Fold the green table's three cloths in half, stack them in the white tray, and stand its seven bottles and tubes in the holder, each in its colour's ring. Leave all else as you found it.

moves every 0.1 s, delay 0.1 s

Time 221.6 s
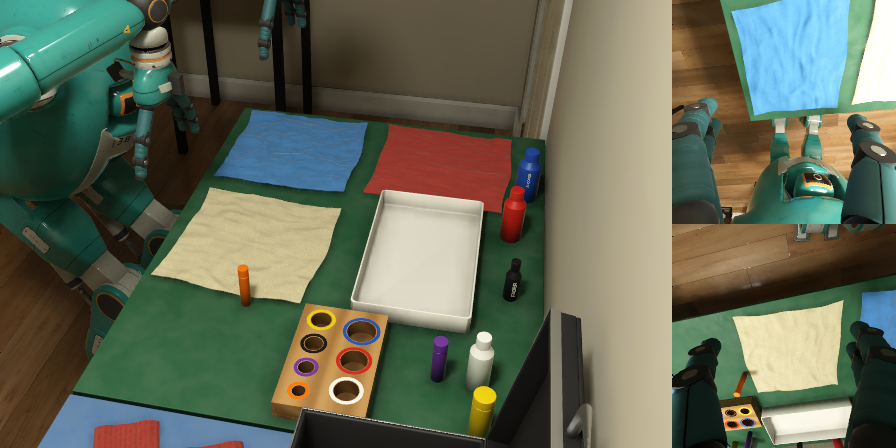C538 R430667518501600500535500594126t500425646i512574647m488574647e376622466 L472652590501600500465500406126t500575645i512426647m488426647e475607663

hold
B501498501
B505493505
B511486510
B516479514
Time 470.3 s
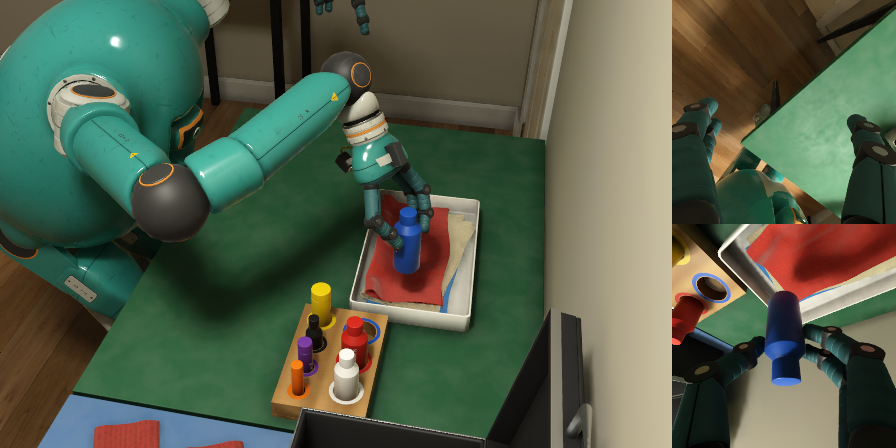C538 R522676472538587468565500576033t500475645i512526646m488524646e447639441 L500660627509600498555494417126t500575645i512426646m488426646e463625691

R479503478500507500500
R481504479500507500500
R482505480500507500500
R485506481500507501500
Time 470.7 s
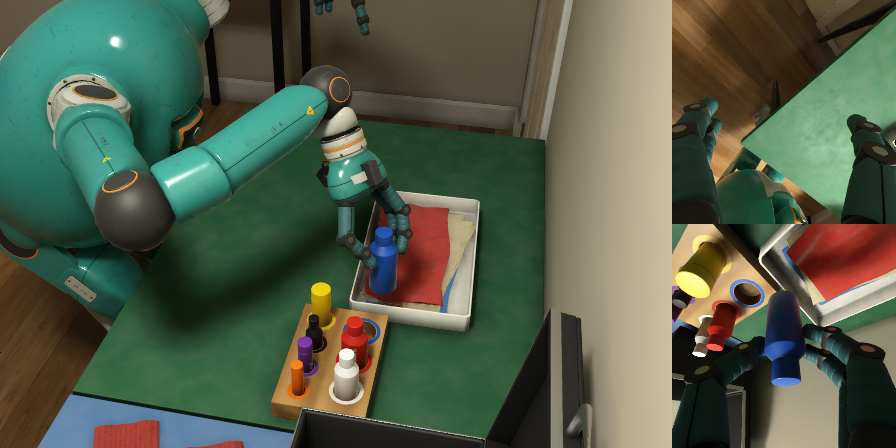C538 R513677463534587464573500569033t500475645i512526646m488524646e438638436 L500660627509600498555494417126t500575645i512426646m488426646e463625691

R487505483500506501500
R489507484500505500500
R491509485500504500500
R493512487500503500500
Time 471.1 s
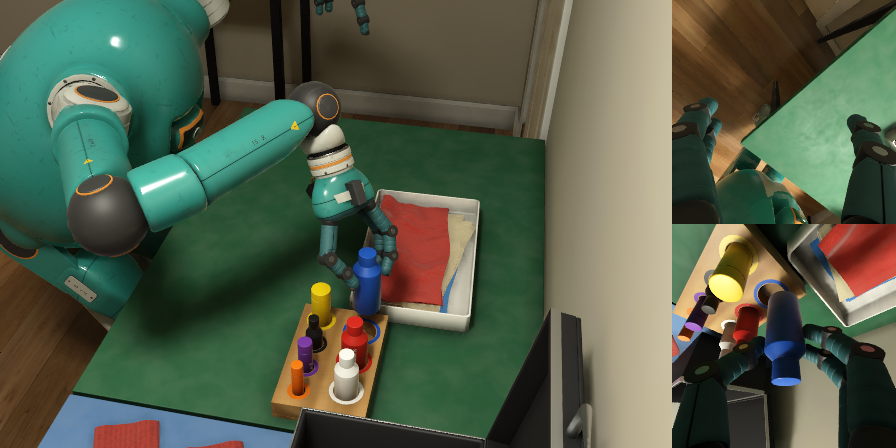C538 R507680455531587461578500562033t500475645i512526646m488524646e431638433 L500660627509600498555494417126t500575645i512426646m488426646e463625691

R495513489500502500500
R497509493
hold
hold
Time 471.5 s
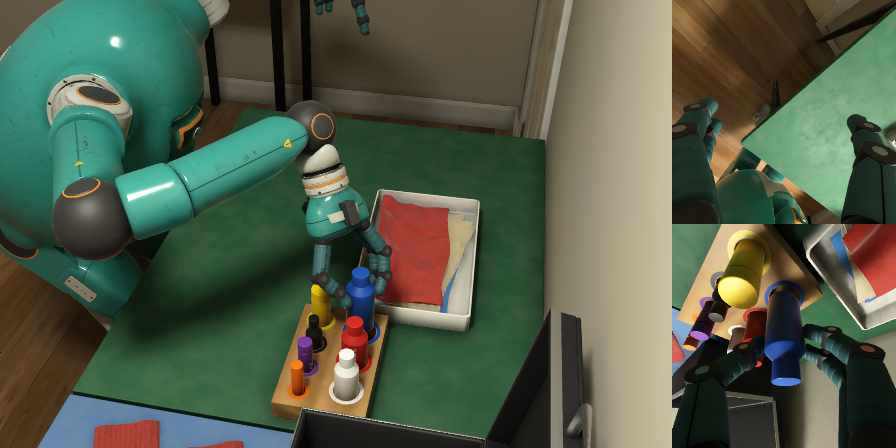C538 R506685451530587461580500560033t500475645i512526646m488524646e427638432 L500660627509600498555494417126t500575645i512426646m488426646e463625691

hold
R501501499501500500500
R501503499502500501500
R502504499502501501500
R502503499502500501500
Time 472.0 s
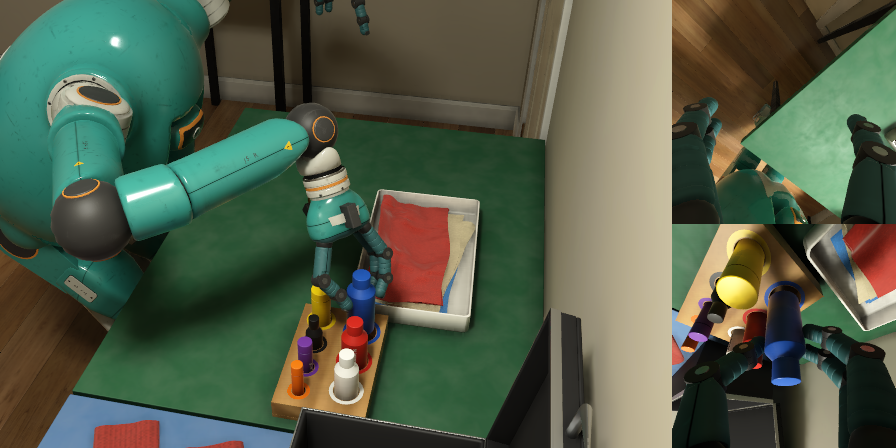C538 R506685451529588462580500560033t500475645i512526646m488524646e426638432 L500660627509600498555494417126t500575645i512426646m488426646e463625691

R501502499
R500500499501500500500i500493498m500494499
hold
hold
